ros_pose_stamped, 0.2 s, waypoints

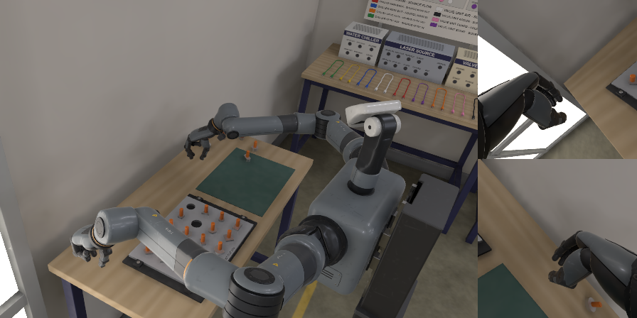R 702 -175 82, 0 0 -100, 92 40 0, 22, tips 17 28 124, 25 66 125, 6 66 125, -13 40 67. L 522 456 188, 0 1 -100, -100 0 0, 23, tips 17 -27 124, 25 -66 125, 6 -66 124, -13 -40 66. Base. Camera -109 901 1043, 41 -71 -58, -82 -56 10
right_pose: {position: {x: 0.7019, y: -0.1753, z: 0.0824}, orientation: {x: 0.547, y: 0.837, z: 0.002, w: 0.001}}
right_gripper: {position: 0.0220}
right_thumb: {thumb_x: 0.0166, thumb_y: 0.0277, thumb_z: 0.1235}
right_index: {index_x: 0.0253, index_y: 0.0664, index_z: 0.1249}
right_middle: {middle_x: 0.0056, middle_y: 0.0658, middle_z: 0.1246}
right_ring: {ring_x: -0.0131, ring_y: 0.0403, ring_z: 0.0665}
left_pose: {position: {x: 0.5220, y: 0.4558, z: 0.1877}, orientation: {x: -0.707, y: 0.707, z: 0.001, w: 0.002}}
left_gripper: {position: 0.0225}
left_thumb: {thumb_x: 0.0168, thumb_y: -0.0270, thumb_z: 0.1237}
left_index: {index_x: 0.0252, index_y: -0.0659, index_z: 0.1246}
left_middle: {middle_x: 0.0056, middle_y: -0.0661, middle_z: 0.1242}
left_ring: {ring_x: -0.0131, ring_y: -0.0403, ring_z: 0.0665}
base: {forward: 0.0000, left: 0.0000, turn_left: 0.000}

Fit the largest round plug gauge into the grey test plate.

right_pose: {position: {x: 0.7239, y: -0.2213, z: 0.0832}, orientation: {x: 0.558, y: 0.830, z: 0.002, w: 0.001}}
right_thumb: {thumb_x: 0.0166, thumb_y: 0.0270, thumb_z: 0.1237}
right_index: {index_x: 0.0255, index_y: 0.0669, index_z: 0.1252}
right_middle: {middle_x: 0.0056, middle_y: 0.0660, middle_z: 0.1247}
right_ring: {ring_x: -0.0132, ring_y: 0.0403, ring_z: 0.0666}
left_pose: {position: {x: 0.5221, y: 0.4562, z: 0.1872}, orientation: {x: -0.707, y: 0.707, z: 0.001, w: 0.002}}
left_thumb: {thumb_x: 0.0169, thumb_y: -0.0269, thumb_z: 0.1238}
left_index: {index_x: 0.0248, index_y: -0.0662, index_z: 0.1253}
left_ring: {ring_x: -0.0134, ring_y: -0.0407, ring_z: 0.0660}
